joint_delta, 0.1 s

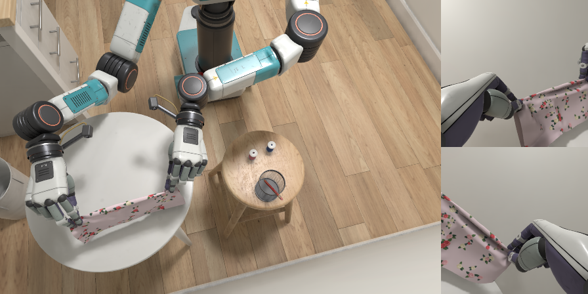R joints 62 32 20 78 50 -59 -31, 774 -491 763, 64 5 -76, 76 7 64, 0, tips 16 44 120, 24 56 121, 7 55 122, -8 29 64, -17 31 56. L joints 106 -8 -92 70 3 -60 111, 748 -278 765, 60 -43 -67, -76 -7 -64, 0, tips 23 -50 121, 16 -57 121, 7 -34 72, -8 -28 64, -17 -31 56. Torso joints 81. Camera 937 -234 1387, -38 12 -92, 23 97 3

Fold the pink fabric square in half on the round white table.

R499501501500501499499501t500508497i499496498m499497499r500499499l500500501 L507499489500506500510500t497473483i506530485m500500499r500500499l501501501
